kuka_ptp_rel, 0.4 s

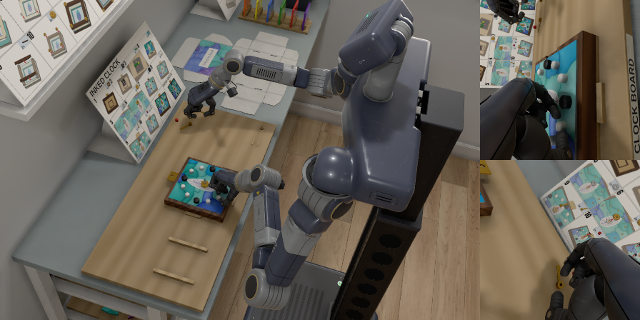R joints 58 50 -70 80 61 -64 -23, 558 -263 78, -1 0 -100, 84 54 -1, 12, tips 17 28 106, 18 66 108, 7 43 74, -10 40 66, -21 39 60. L joints 52 28 -114 115 -11 -73 12, 391 31 54, 38 32 -87, -64 77 0, 10, tips 16 -29 107, 18 -62 107, 7 -45 63, -10 -44 56, -22 -42 51. Torso joints 607. Base. Camera 95 982 1330, 16 -65 -74, -95 -30 6

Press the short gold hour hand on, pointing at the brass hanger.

R: PTP_REL {A1 -7.00, A2 3.11, A3 1.97, A4 -12.61, A5 5.03, A6 4.29, A7 -7.21}
L: PTP_REL {A1 1.51, A2 1.09, A3 7.29, A4 5.91, A5 8.29, A6 -5.18, A7 -4.23}
L: GRIP(10.4)
L: SET_thumb({thumb_x 1.0, thumb_y -1.7, thumb_z -0.9})
L: SET_index({index_x 0.0, index_y -1.6, index_z 0.2})
L: SET_middle({middle_x 0.0, middle_y 2.5, middle_z 9.9})
L: SET_ring({ring_x -0.3, ring_y 0.7, ring_z 6.3})
L: SET_little({little_x -0.6, little_y 1.8, little_z 5.3})
